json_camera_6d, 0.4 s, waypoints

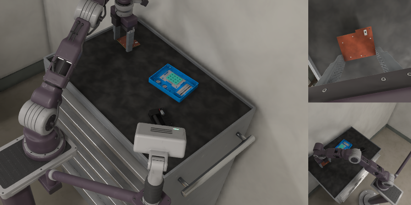R -122 -236 1549, -8 66 75, 60 63 -49, 73. Camera 1061, 9 -66 -75
{"arm": {"position": [-0.122, -0.236, 1.549], "rotation": [0.792, -0.411, 0.452, 0.605, 0.631, -0.486], "gripper": 0.073}}

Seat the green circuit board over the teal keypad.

{"arm": {"position": [-0.010, -0.161, 1.485], "rotation": [0.707, -0.490, 0.509, 0.702, 0.573, -0.424], "gripper": 0.070}}
